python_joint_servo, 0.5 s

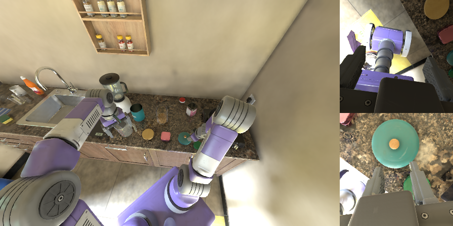R joints 43 8 -21 142 75 15 -140, 231 -412 106, 37 2 -93, 4 -100 0, 42. L joints -39 32 -4 80 -14 80 39, 428 -38 360, 0 0 -100, 0 -100 0, 94. Torso joints 351. Camera 29 -47 875, 49 -39 -78, -63 -78 0
right.servo_j([0.751, 0.136, -0.365, 2.481, 1.311, 0.255, -2.449])
right.gripper.move(0.042)
left.servo_j([-0.677, 0.566, -0.074, 1.389, -0.249, 1.399, 0.679])
left.gripper.move(0.094)
torso.move(0.351)

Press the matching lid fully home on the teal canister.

right.servo_j([0.723, 0.325, -0.292, 2.398, 1.804, 0.241, -2.835])
left.servo_j([-0.678, 0.564, -0.074, 1.390, -0.249, 1.398, 0.680])
